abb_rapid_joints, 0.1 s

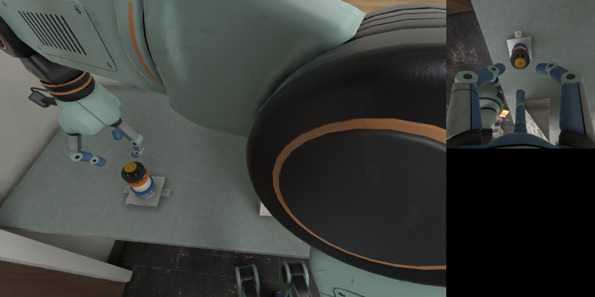R joints -54 18 73 -10 82 101, 331 404 1026, 1 0 -100, 69 -73 1, 60, tips 0 -38 146, 33 19 146, -33 19 147. Torso joints 124. Base. Camera 63 204 1365, 60 -4 -80, -8 -100 0
MoveAbsJ [-54.2,18.2,72.6,-10.2,82.1,101.5], vmax, fine, tool0;
g_MoveTo 60.1;
Set_thumb [0.0,-38.4,146.5];
Set_index [32.9,18.7,146.4];
Set_middle [-33.0,18.6,146.9];
Set_torso [124.1];
Set_base [0.0,0.0,0.0];

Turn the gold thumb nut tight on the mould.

Stop;
